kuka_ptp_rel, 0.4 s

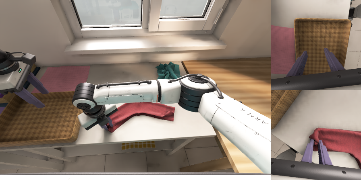R joints 69 -11 -93 81 67 -91 57, 341 127 775, 4 -5 -100, 59 -81 6, 16. L joints 117 73 -122 108 95 -81 -44, 413 392 899, 0 0 -100, -97 -24 0, 60. Torso joints 337. Base. Head 0 52. Camera 144 0 1298, 62 0 -79, 0 -100 0

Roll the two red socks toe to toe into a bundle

R: PTP_REL {A1 0.10, A2 0.63, A3 0.08, A4 -0.03, A5 0.22, A6 -0.20, A7 -0.48}
R: GRIP(4.0)
